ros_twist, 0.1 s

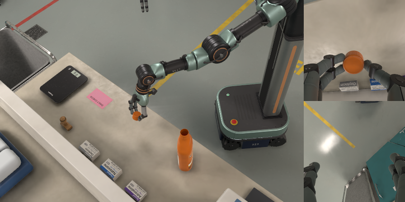R 657 -237 182, 0 0 -100, 0 100 0, 126, tips 0 -75 146, 12 74 147, -12 74 147. L 719 482 101, 28 17 -95, -50 87 0, 32, tips 0 24 145, 12 -25 146, -12 -24 146. Camera 562 1378 1378, 5 -60 -80, -99 4 -10

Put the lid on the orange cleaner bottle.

right_twist: {linear: {x: 0.000, y: 0.000, z: 0.000}, angular: {x: 0.00, y: 0.00, z: 0.00}}
right_gripper: {position: 0.126}
right_thumb: {thumb_x: 0.000, thumb_y: 0.000, thumb_z: 0.000}
right_index: {index_x: 0.000, index_y: 0.000, index_z: 0.000}
right_middle: {middle_x: 0.000, middle_y: 0.000, middle_z: 0.000}
left_twist: {linear: {x: -0.015, y: 0.035, z: 0.036}, angular: {x: -0.04, y: 0.03, z: 0.04}}
left_gripper: {position: 0.017}
left_thumb: {thumb_x: 0.000, thumb_y: 0.000, thumb_z: 0.000}
left_index: {index_x: 0.000, index_y: 0.000, index_z: 0.000}
left_middle: {middle_x: 0.000, middle_y: 0.000, middle_z: 0.000}
